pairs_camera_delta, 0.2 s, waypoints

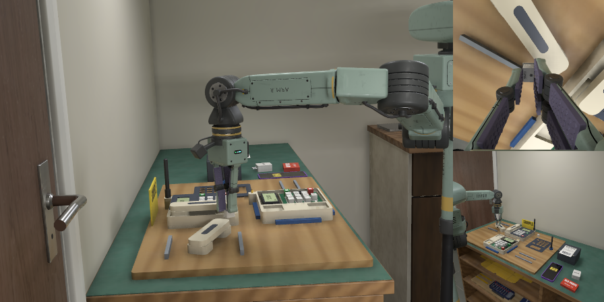R 6 115 1268, 4 98 17, -53 -12 84, 13. Base. Camera 436, -5 -98 -18

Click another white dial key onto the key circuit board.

position x=+52 y=-11 z=+44 rotation rx=+0.1 ry=-15.7 rz=-3.6 grip=-4
